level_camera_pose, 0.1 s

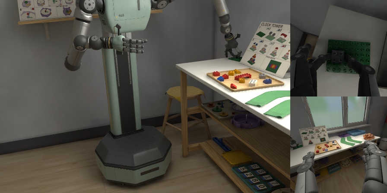R -29 233 1432, 99 7 -12, -12 2 -99, 126, tips 0 -75 145, 23 74 147, 0 74 147, -23 74 147. L 629 468 2073, 41 88 24, 47 3 -88, 28, tips 0 21 143, 23 -77 145, 0 -24 146, -23 -77 145. Base. Camera 1253, -2 34 94, 100 7 0
R493558608599507488488502401126t500500500i500500500m500500500r500500500 L657617768541588524547503412028t500500500i500500500m500500500r500500500 B500500500

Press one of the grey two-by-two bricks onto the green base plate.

L657617768540588524547503412027t500501500m500501500
